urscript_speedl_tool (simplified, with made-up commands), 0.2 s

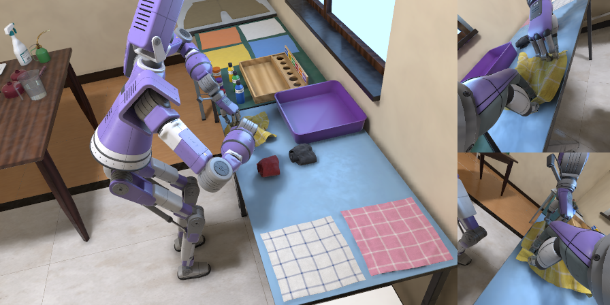R -105 1100 1286, -4 99 11, -30 -12 95, 3, tips 15 39 124, 21 57 125, 4 57 125, -12 56 122. L -135 1097 1442, -1 100 0, -85 -1 53, 0, tips 15 -42 123, 21 -57 125, 4 -56 125, -13 -51 122. Base. Camera 1876, -9 66 75, 99 13 0

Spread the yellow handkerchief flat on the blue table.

right: speedl(in_tool([0.001, 0.014, 0.000, -0.24, -0.01, 0.04]), a=5)
right: rq_move(212)
right: set_thumb([-0.001, -0.010, 0.001])
right: set_index([0.000, 0.013, 0.000])
right: set_middle([0.000, 0.014, 0.000])
right: set_ring([0.000, 0.014, 0.000])
left: speedl(in_tool([-0.006, 0.006, 0.000, 0.01, -0.01, 0.12]), a=5)
left: rq_move(255)
left: set_thumb([0.000, 0.000, 0.000])
left: set_index([0.000, 0.000, 0.000])
left: set_middle([0.000, 0.000, 0.000])
left: set_ring([0.000, 0.000, 0.000])
set_base([0.000, 0.000, 0.00])
